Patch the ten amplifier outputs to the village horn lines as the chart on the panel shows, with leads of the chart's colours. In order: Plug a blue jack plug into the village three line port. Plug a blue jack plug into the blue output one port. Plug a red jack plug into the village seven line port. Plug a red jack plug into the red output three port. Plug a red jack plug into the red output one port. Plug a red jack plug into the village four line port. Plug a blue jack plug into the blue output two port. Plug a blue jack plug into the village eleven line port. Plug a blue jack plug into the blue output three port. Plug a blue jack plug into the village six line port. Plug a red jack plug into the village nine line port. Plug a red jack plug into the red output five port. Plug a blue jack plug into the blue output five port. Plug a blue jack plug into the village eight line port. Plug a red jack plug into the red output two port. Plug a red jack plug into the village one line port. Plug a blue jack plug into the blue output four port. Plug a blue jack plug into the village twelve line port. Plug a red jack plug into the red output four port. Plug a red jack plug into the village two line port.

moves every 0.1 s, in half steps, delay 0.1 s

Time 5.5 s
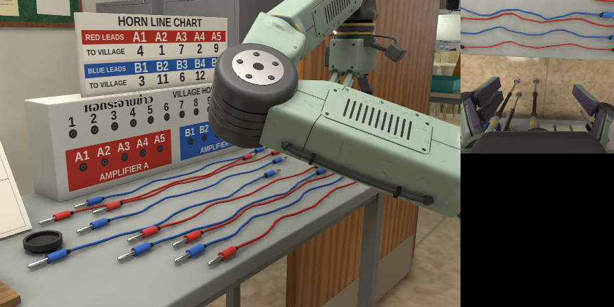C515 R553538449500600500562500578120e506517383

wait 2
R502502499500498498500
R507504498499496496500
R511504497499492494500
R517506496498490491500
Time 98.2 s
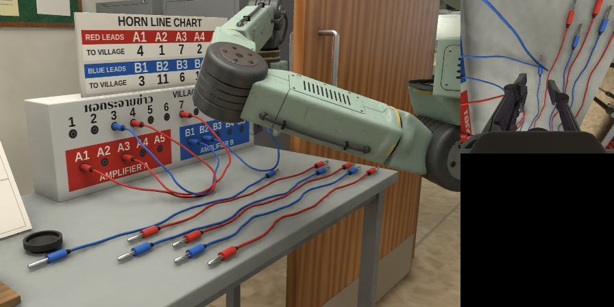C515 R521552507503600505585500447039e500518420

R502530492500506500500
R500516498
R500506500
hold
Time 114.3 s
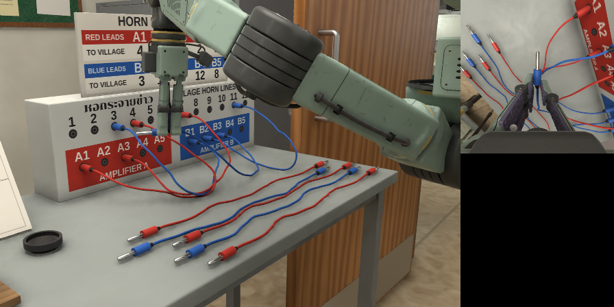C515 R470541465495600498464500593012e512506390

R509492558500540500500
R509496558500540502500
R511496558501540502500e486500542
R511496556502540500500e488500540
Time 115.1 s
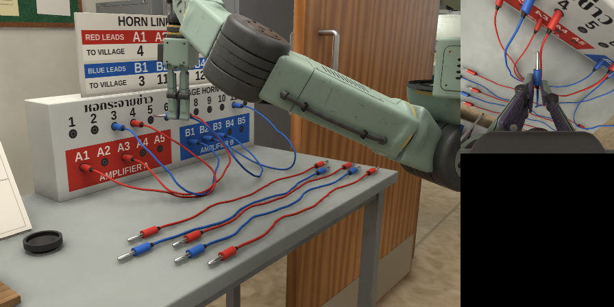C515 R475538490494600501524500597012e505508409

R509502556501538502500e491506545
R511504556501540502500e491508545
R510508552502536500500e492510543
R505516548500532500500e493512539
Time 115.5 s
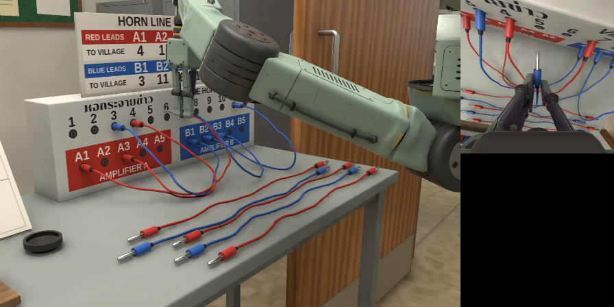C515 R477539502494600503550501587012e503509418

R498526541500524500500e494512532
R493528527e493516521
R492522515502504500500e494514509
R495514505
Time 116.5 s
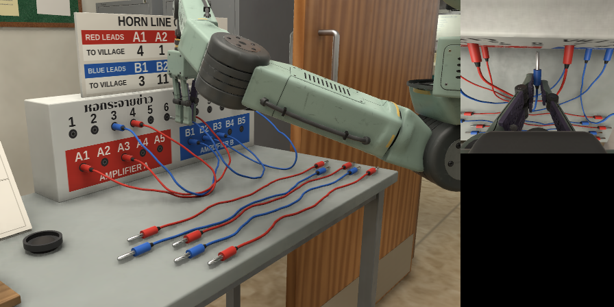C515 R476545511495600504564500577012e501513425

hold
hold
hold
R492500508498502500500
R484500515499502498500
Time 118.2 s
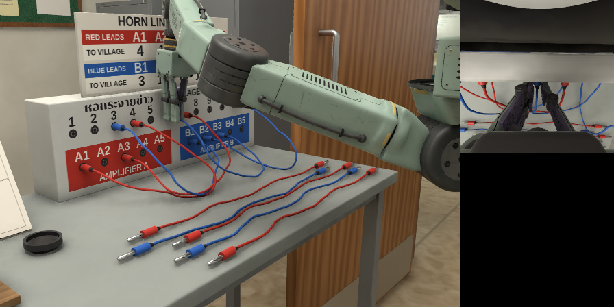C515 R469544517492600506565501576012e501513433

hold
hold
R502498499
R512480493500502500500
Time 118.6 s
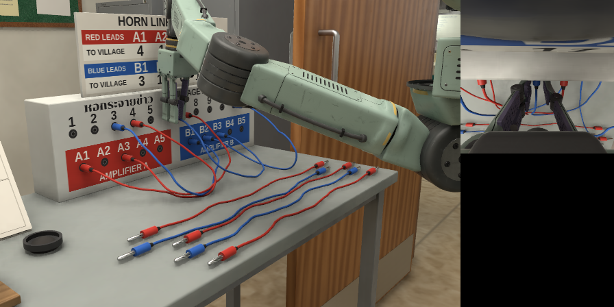C515 R469544517490599507565501576023e501513432

R526464486500506500500
R548464489500518500500
R563480497499530498516
R571494505499538498500
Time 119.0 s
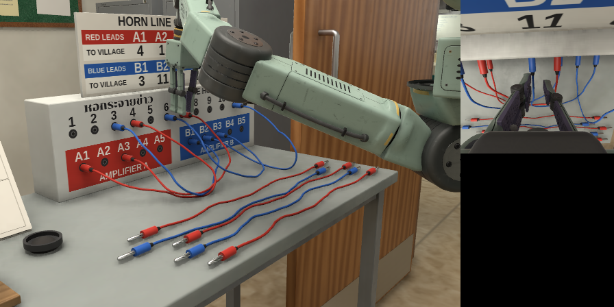C515 R476538515491599508571501570023e502511429

R568500506499538498500e499502494
R570504507499540498500e499502496
R572504507499540498500
R570506507498540500500
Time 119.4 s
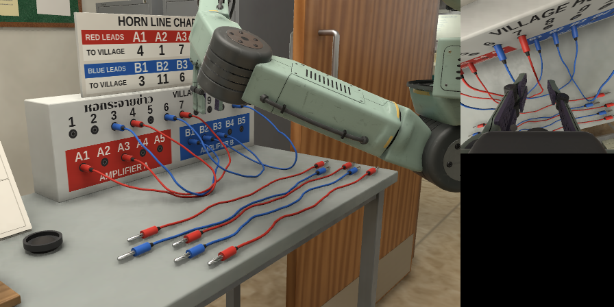C515 R489538516494599509586500551039e502511427

R568508508498540500500
R566508508499538498500
R568508508497538497500e499506514
R570510509496540499500e499506514
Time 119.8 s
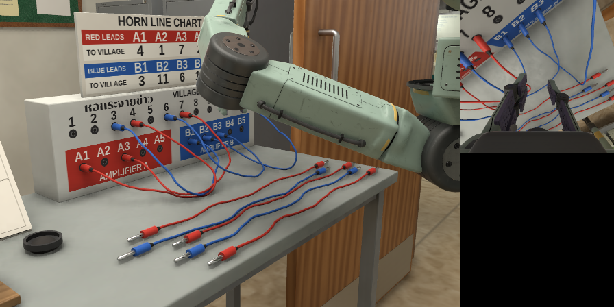C515 R504540518497600509598500522039e501513429

R568510508498538500500e500504518
R566512508499538498500
R568514508499538498500
R568518508498540500500
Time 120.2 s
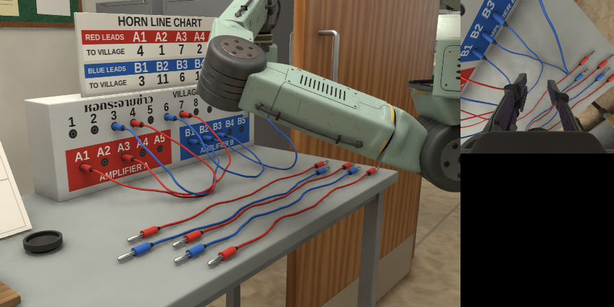C515 R518542520500600508600500494039e501514432

R568520508498540500500e500508527
R568526508498540500500e506488518
R568530508498538500500e508484516
R570536507498538500500e504500526
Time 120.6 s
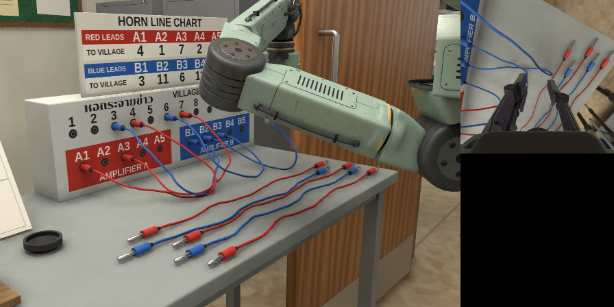C515 R532547522502600506594500467039e501515437

R568540508498538500500e500518535
R566550508500538500500e499524537
R564558507500536500500
R552558504500530500500
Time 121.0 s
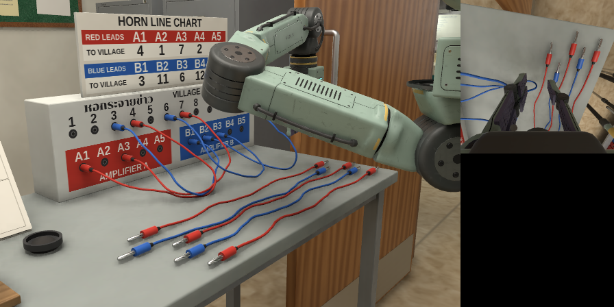C515 R546556524503600505582500443039e501517444

R538556503498522500500
R520542503500512500500
R510530502
R502514500
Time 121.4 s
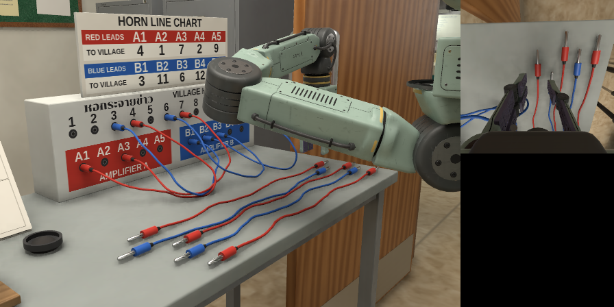C515 R553566524503600504573500432039e501523449

R500504498500500500500
hold
hold
R500516500500498500483e499502498
R500534500e497510497
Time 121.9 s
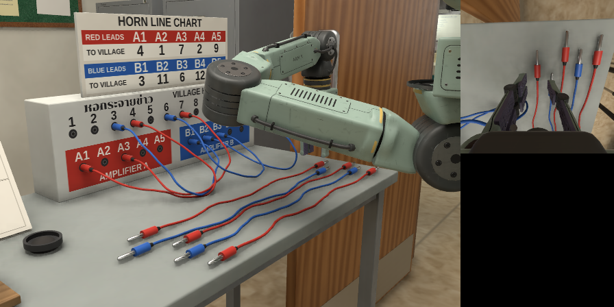C515 R553567524503600504573500432039e501524449

R500544500498498500500e496516499
R502540500
R502524500
R500510500
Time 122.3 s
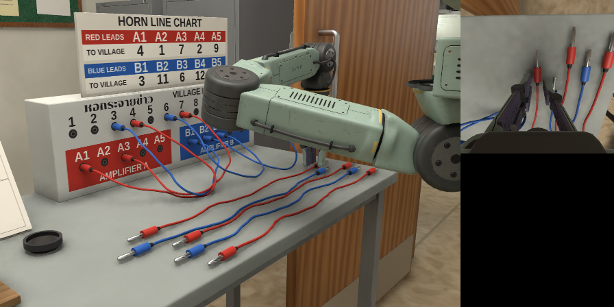C515 R553574524503600503574500433022e500527449

hold
R500500500500500498479
hold
R500500500500500500500
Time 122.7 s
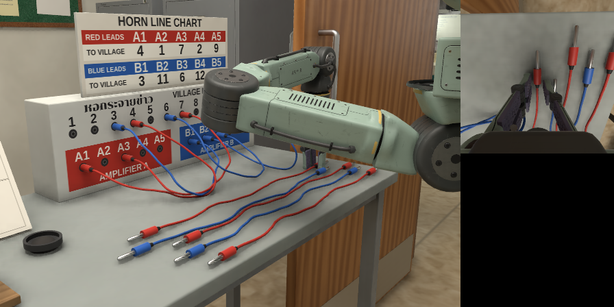C515 R554576524504600503574500433021e500528449

hold
hold
hold
hold
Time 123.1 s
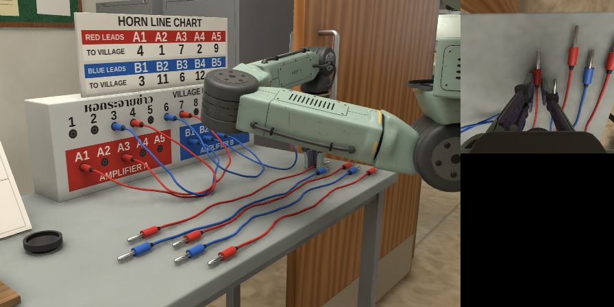C515 R554576524504600503574500433013e500528449

hold
hold
hold
R495476497
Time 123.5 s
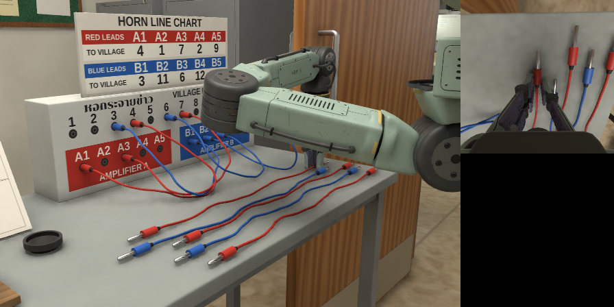C515 R554576524504600503574500433012e500528449

R489450495500496500500
R478426499500482500500e506458485
R466416504500470500500
R458418511500464500500
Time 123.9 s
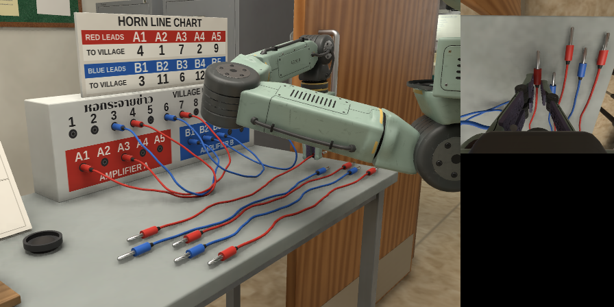C515 R551567524504600504577500437012e500523447

R458430512500462500500
R458440512500460500500
R460448513500460500500e511464490
R458456512500460500500e513462491
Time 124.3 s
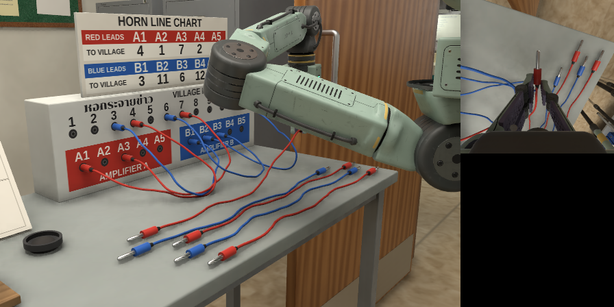C515 R543552526503600505591499459012e502515445

R458464512500462500500
R458472512500462502500
R458478512501460502500
R458482512502460500500
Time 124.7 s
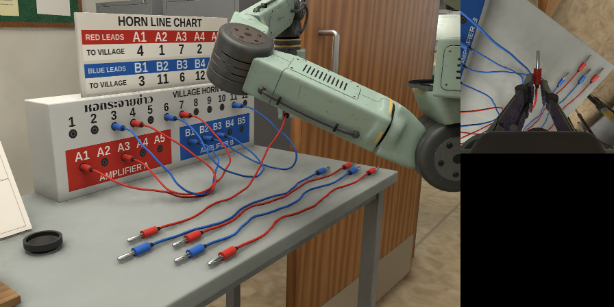C515 R534544528501600505599499486012e504509444

R456484512502460500500
R458488512500462500500e508482500
R458490512500462502500e510480500
R458490512500460500500e508484500
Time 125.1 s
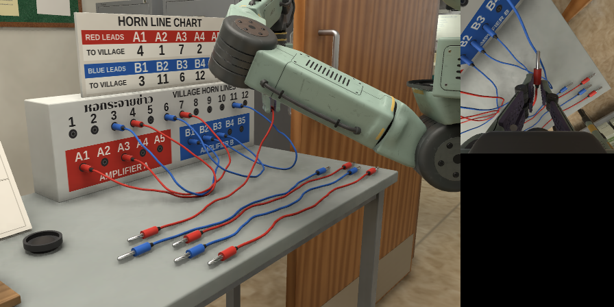C515 R526541531500600506599499511012e506506443

R457490514502460500500e507488504
R457492514502460500500e507488506
R458494512500460502500
R460496511500462502500
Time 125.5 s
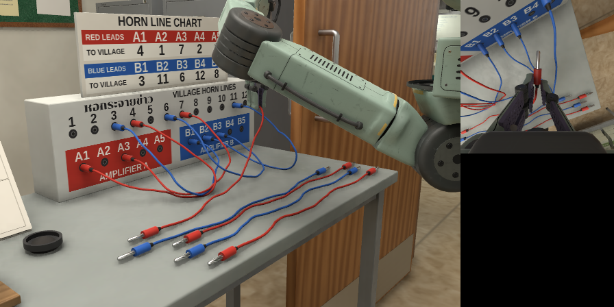C515 R517539534498600506591499542012e507503444

R460498513500462500500
R460500513502462500500e499508512
R460504513502464500500e494518515
R462516511500470502500e492522515
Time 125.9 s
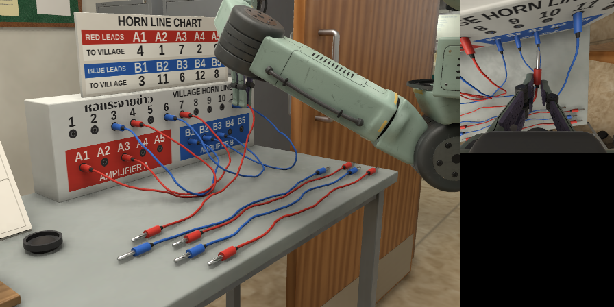C515 R508539536497600505576499565012e508503446

R468526513500478500500e495516513
R479528511500486500500
R486522509
R495512505
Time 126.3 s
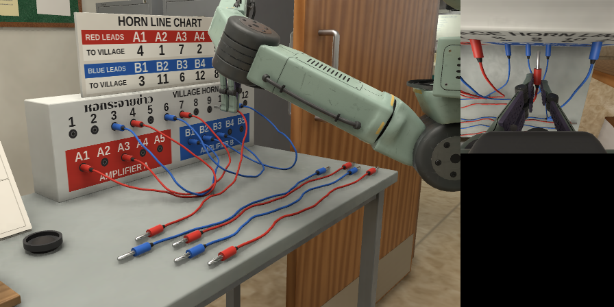C515 R502543538496600504564499577012e507506449

hold
hold
R500500500
R498500501
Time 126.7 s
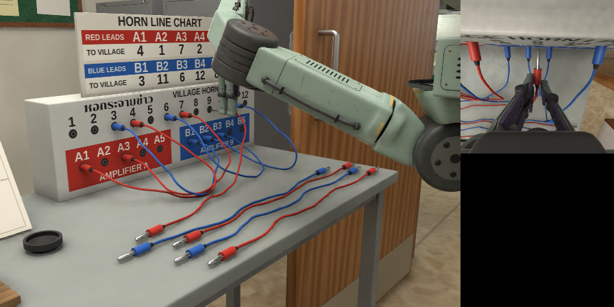C515 R501544539496600504564500577012e506507449

R492500506
R485498511498498500500
R482498514501498502500
R482500516504500507500
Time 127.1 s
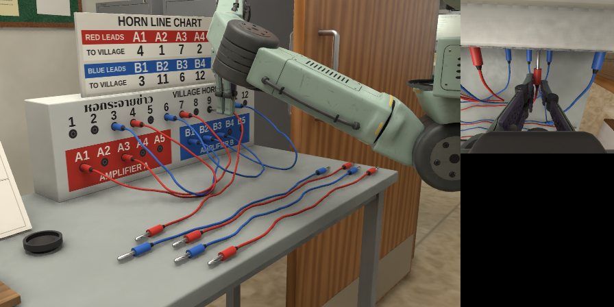C515 R499544541496600503563500578012e507508451

R479500518506500508500
R478500522504500507500
R474500524505500505500
R474500524505500505500
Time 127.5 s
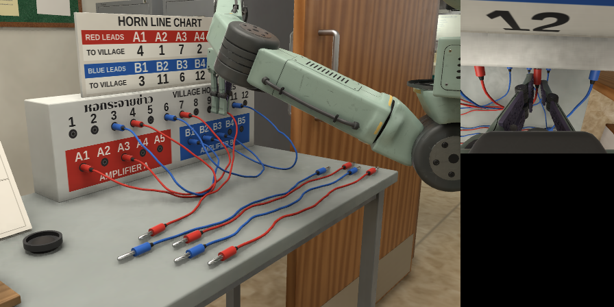C515 R496544544492600505563501578012e507508453

R477500519
R487500511
hold
hold
R495500505
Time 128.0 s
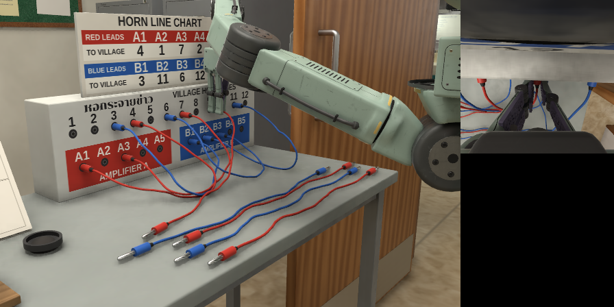C515 R494544545492600506563501578012e508509456

R500500500505500503510
hold
R502500499501500502500
hold
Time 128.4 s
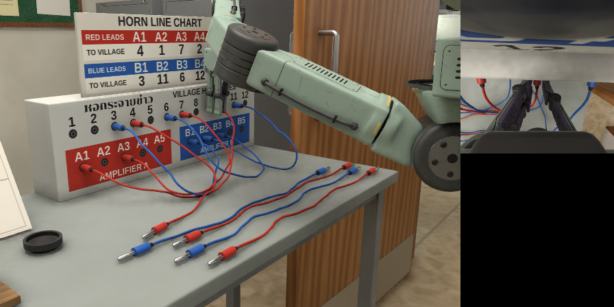C515 R493544545491599508563500578022e507509454

R501496496e503490495
R507480487500498500500
R513462472500494500516
R507464444500482500500
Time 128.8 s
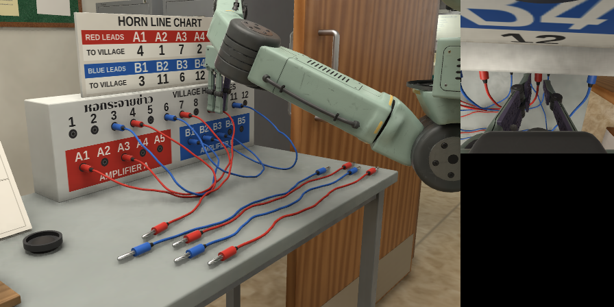C515 R495542544490599508562500578022e508507453

R493480420499468498500e491480428
R483494407499460498500e490482415
R481500407499460498500e492486416
R481502409499462498500e495492419
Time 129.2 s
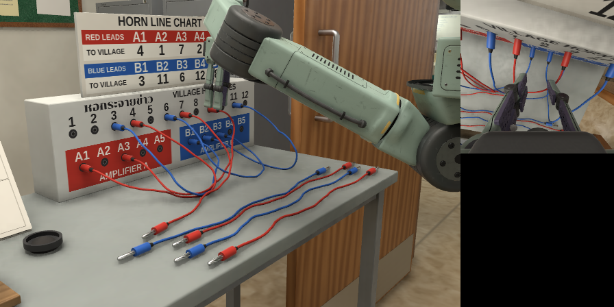C515 R494538530489599506547500588038e507503440

R479504408499460498500e499494419
R479506408499460496500e496508423
R481506409499460496500e491522428
R478508410499460498500
